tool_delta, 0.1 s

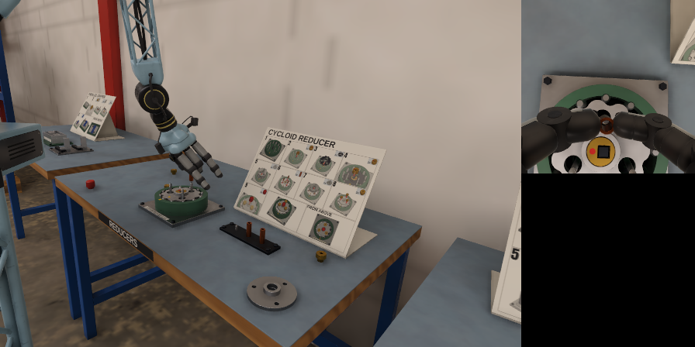R -206 311 1015, 34 88 34, 73 -1 -68, 8, tips 0 -18 157, 30 95 176, 0 13 160, -30 102 174. Camera 432, 2 29 96, 100 -5 0

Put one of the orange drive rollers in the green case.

R496500509498500499492t500505498i500501499m500491496r500506495
